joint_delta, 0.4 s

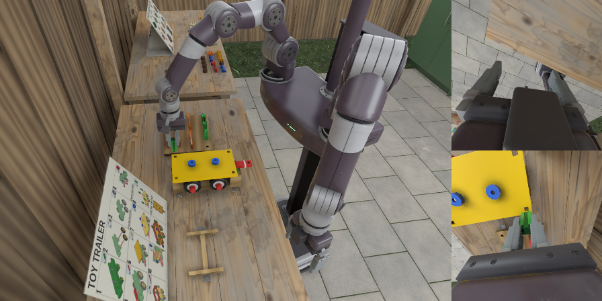R joints -5 30 48 64 -1 38 110, 499 -155 951, 1 -1 -100, 97 -26 1, 19. L joints 41 35 8 120 0 17 -40, 319 412 981, 0 0 -100, 1 -100 0, 94. Torso joints 806. Base. Camera 673 668 1693, -31 -65 -69, -91 41 3

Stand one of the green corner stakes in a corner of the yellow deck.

R501507501497504496496482 L500501500499500501501501 B500500500
